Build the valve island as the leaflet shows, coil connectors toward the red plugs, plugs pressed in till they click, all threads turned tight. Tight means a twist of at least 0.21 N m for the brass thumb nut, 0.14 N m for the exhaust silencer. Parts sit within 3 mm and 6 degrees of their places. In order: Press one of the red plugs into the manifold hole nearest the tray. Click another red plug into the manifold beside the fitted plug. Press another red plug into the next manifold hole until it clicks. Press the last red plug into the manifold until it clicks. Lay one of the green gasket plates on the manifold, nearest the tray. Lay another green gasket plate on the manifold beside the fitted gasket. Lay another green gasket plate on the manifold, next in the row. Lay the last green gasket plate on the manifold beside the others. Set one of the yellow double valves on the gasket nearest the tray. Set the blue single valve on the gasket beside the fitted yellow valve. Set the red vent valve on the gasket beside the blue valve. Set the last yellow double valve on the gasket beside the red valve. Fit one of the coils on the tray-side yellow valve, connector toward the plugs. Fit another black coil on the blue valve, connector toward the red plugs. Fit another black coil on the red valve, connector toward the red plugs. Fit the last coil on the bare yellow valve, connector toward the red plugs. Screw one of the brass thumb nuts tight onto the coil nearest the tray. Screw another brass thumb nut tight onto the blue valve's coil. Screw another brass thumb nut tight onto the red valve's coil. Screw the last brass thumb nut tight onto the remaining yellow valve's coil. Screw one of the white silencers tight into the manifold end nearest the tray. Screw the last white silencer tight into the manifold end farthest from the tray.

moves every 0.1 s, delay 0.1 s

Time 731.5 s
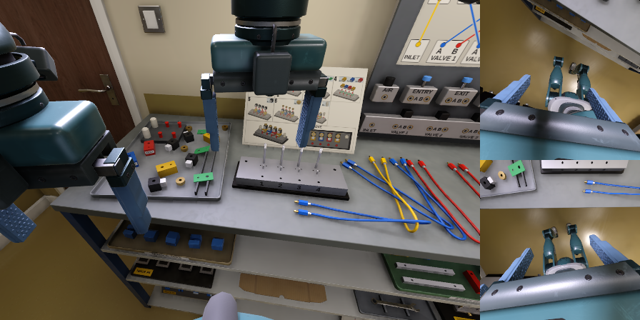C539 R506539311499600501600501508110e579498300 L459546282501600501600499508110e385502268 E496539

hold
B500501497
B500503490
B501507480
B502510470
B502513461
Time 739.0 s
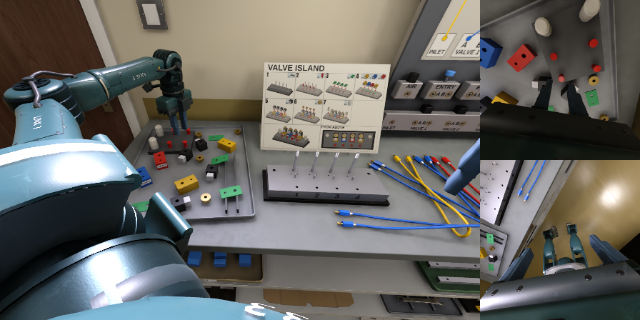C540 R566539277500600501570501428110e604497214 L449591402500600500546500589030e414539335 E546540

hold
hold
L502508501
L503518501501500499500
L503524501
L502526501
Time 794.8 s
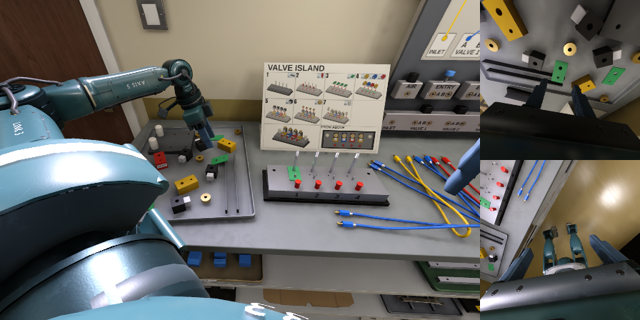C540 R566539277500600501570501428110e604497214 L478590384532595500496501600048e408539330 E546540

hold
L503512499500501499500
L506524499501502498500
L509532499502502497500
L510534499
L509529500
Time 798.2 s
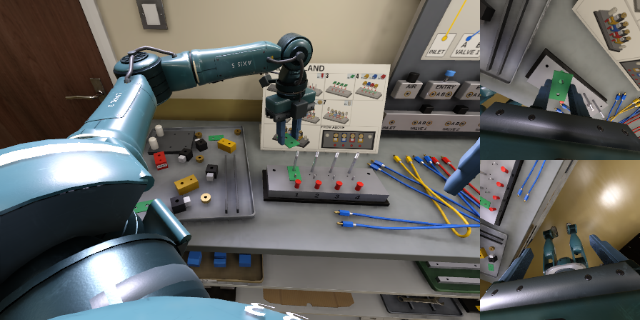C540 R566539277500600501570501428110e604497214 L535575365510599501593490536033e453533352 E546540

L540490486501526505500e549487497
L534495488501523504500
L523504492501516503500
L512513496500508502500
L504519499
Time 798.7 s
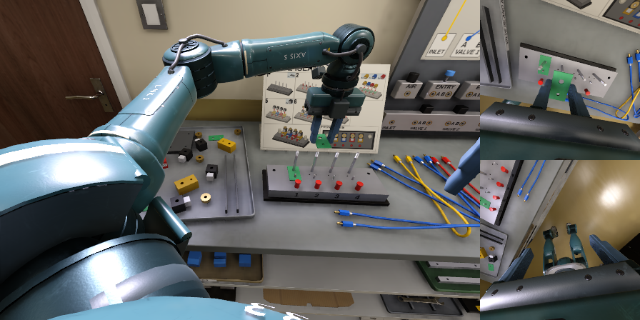C540 R566539277500600501570501428110e604497214 L553573359501600501600499496033e477528350 E546540

L501520500
L500513500
L500504500
hold
hold
L500504500501501500500
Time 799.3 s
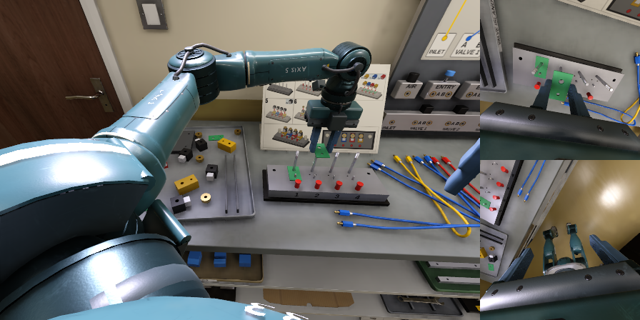C540 R566539277500600501570501428110e604497214 L553579359501600500600499495033e478531351 E546540

L500508500
L500511500
L500510500
L500506500
hold
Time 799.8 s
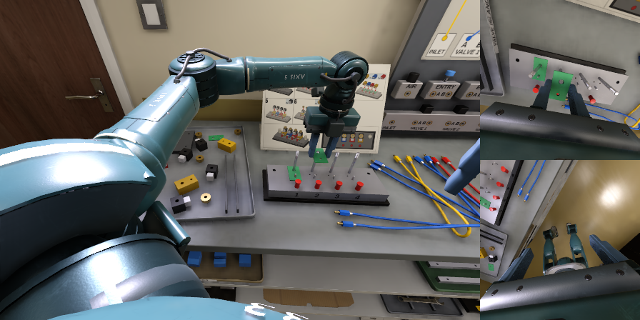C540 R566539277500600501570501428110e604497214 L553584359501600501600499494033e478533351 E546540

hold
L500508500
L500516500
L500523500
L500526500
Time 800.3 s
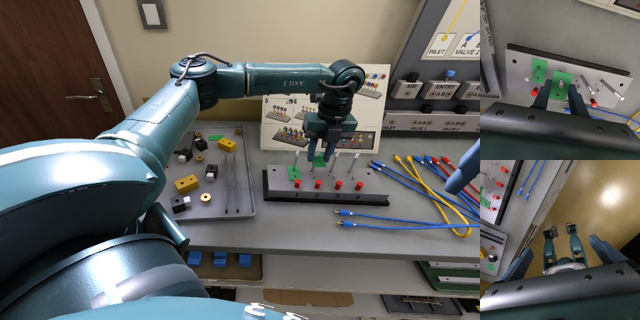C540 R566539277500600501570501428110e604497214 L553588359501600501600499494033e478534351 E546540

L500525500
L500521500
L500516500
L500512500
L500507500
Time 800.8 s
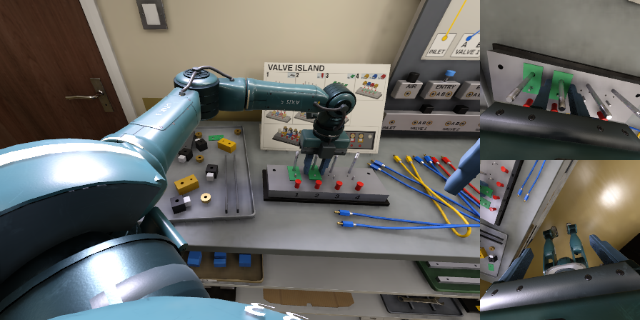C540 R566539277500600501570501428110e604497214 L553600359501600501600499494033e478540351 E546540

L500502500500500500510
L500502500500500500509
hold
hold
hold
hold
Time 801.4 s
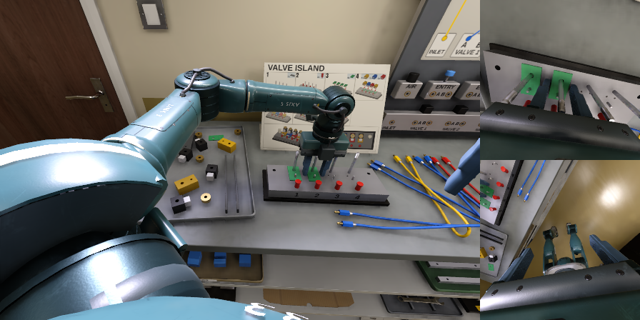C540 R566539277500600501570501428110e604497214 L554601359501600501600499494042e478540351 E546540

hold
hold
L499490500
L499476500
L500460500
L500452500
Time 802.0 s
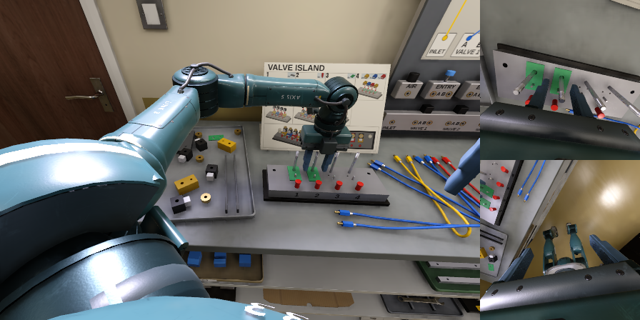C540 R566539277500600501570501428110e604497214 L553594359501600501600499494042e478538351 E546540

L498456501500499500500
L495467504500497500506
L485480513500490500500
L475489521500484500500e478492502
L466499528499478500500
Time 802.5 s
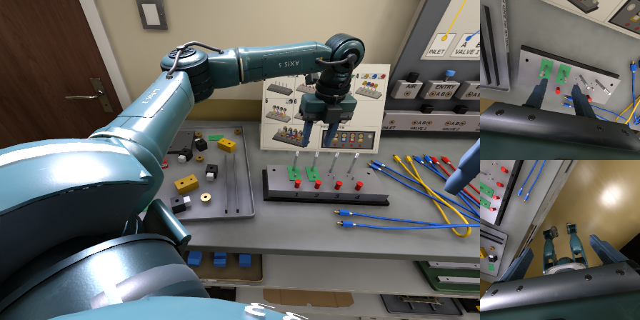C540 R566539277500600501570501428110e604497214 L549576363502600501600498505048e475530351 E546540

L460507532499474500500
L458511534500473500500
L458512533500473501500
L458512533500473501500
L459512533500473500500
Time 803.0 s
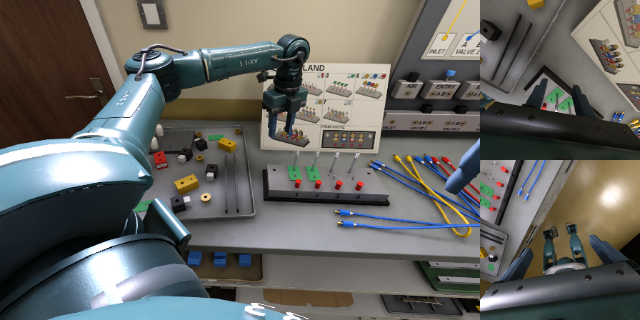C540 R566538277500600501570501428110e604497214 L527580380501600501586499551048e458532352 E546540

L459512533501473500500
L459512533501474500500
L458512534500474500500
L459512534500473500500
L459512533500473500500e491500498
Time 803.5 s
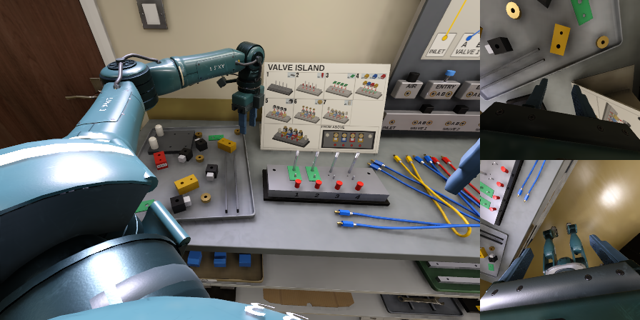C540 R566538277500600501570501428110e604497214 L504586399502600501550498586048e446535350 E546540

L459512532500474500500
L460511533501474500500
L461513531500475500500
L466514528500478500500
L473515523501482500500
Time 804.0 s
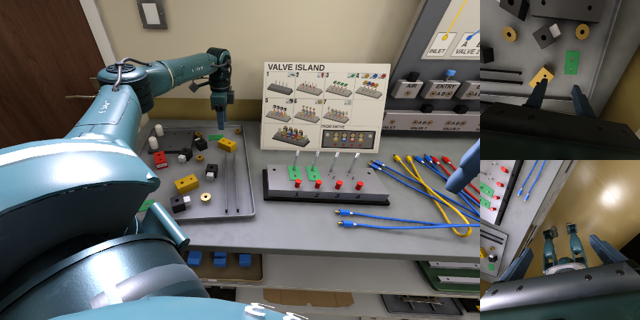C540 R566538277500600501570501428110e604497214 L482593416502600501503499600048e444537350 E546540

L484516513501489501500
L494515505
L499510502
L501503501500500500500
L501500500
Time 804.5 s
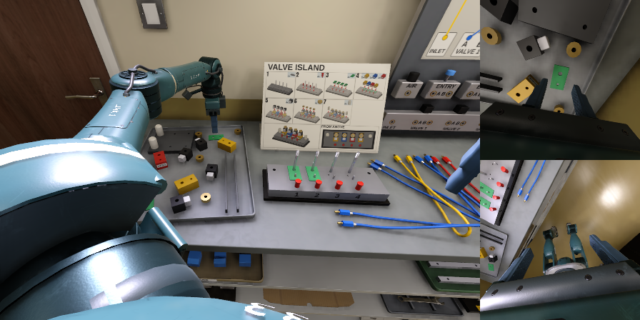C540 R566538277500600501570501428110e604497214 L476600421501600501490499599048e447540351 E546540

hold
L500501500
L500507499
L500513499
L500518499
L500520500
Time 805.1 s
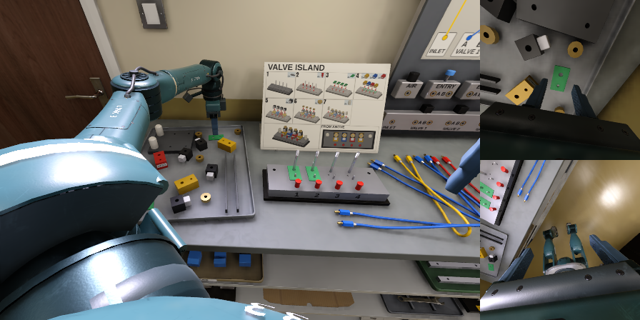C540 R566538277500600501570501428110e604497214 L476602421501600501489499599048e448541351 E546540

L500517500
L500512500
L500506500
L500502500
hold
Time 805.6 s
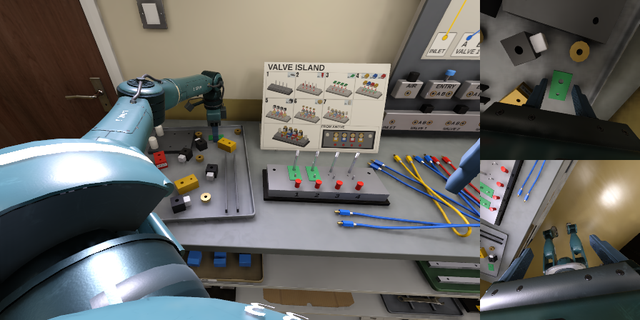C540 R566538277500600501570501428110e604497214 L477610421501600501490499599048e449544351 E546540

hold
L500502500500500500460
L500502500500500500460
L500502500500500500460
L500502500500500500461
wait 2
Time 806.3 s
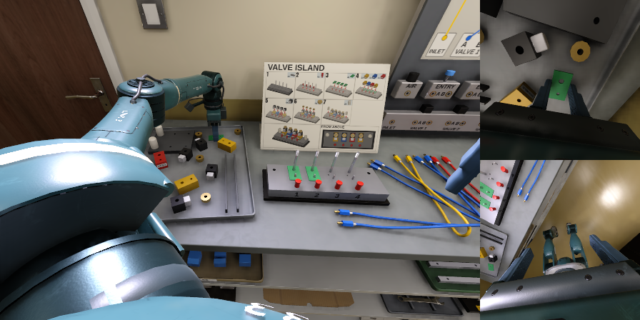C540 R566538277500600501570501428110e604497214 L477610421501600501489499599033e449544351 E546540

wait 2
L500490501
L500478500
L504469495500503500500
L511469489500507500500
L522472479500513500500
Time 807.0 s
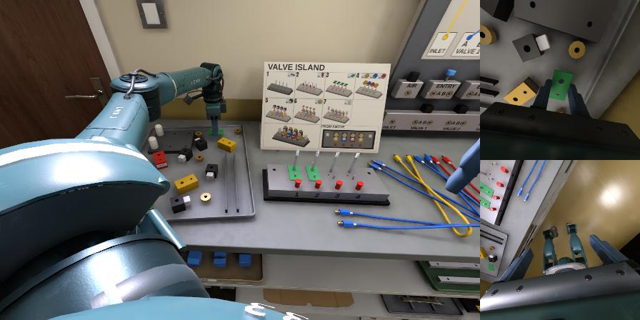C540 R566538277500600501570501428110e604497214 L477602420501600501491499600033e446541351 E546540

L531477470500519500500
L537481465500522500500
L539485463499524500500
L539487463499524500500e503494501
L540487463499524500500e506492501
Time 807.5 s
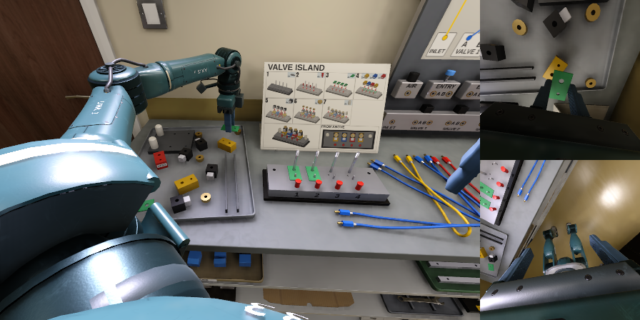C540 R566538277500600501570501428110e604497214 L494590404501600502526498597033e441537349 E546540

L541487464499524500500
L542487465499525500500
L543487467500525500500
L544487469500524500500
L545487471500524500500
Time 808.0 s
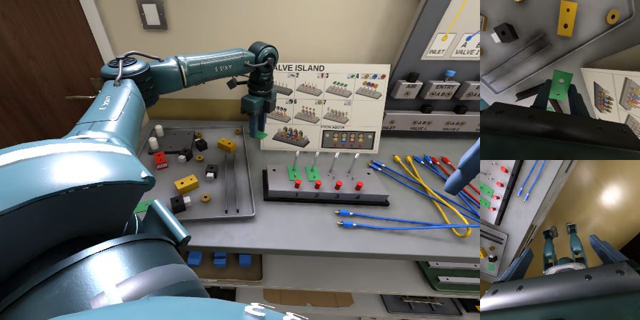C540 R566539277500600501570501428110e604497214 L516583385501600502566498575033e448534351 E546540

L547487473500524500500
L548487474499524500500
L548487476499524500500e541490498
L548487477500524499500e544489496
L548487477500523499500
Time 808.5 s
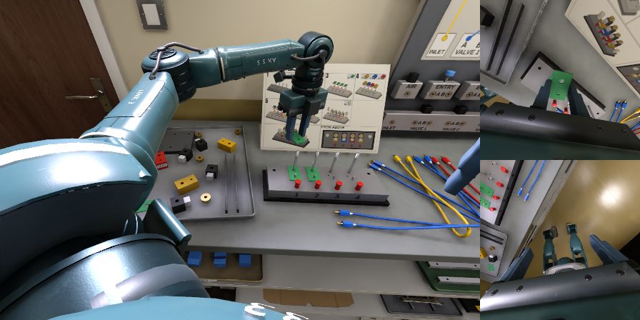C540 R566539277500600501570501428110e604497214 L541576370501600501593499538033e468530352 E546540

L546490478500522500500
L542495480501521500500
L532502485501516499500
L520510490500510499500
L509517496
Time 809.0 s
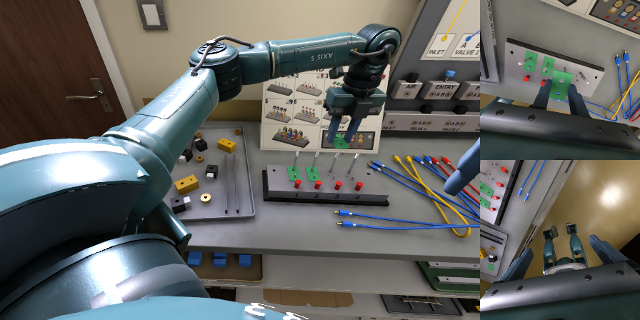C540 R566539277500600501570501428110e604497214 L564572359501600501600499499033e490528347 E546540

L502520499500501500500
L500513500
L500505500
hold
hold
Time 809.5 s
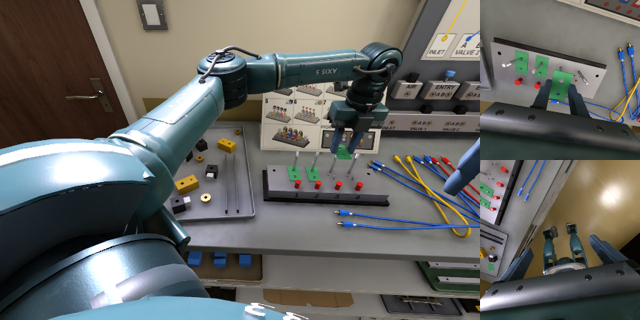C540 R566539277500600501570501428110e604497214 L567579358502600501600499495033e492531347 E546540

L499504500
L499508500500501500500
L499510500
L500510501
hold
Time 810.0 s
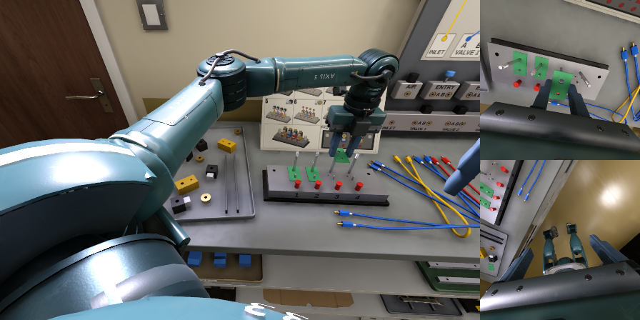C540 R566539277500600501570501428110e604497214 L567582358502600501600499494033e491533347 E546540

L500502500
hold
hold
L500508500
L500517500
L500524500
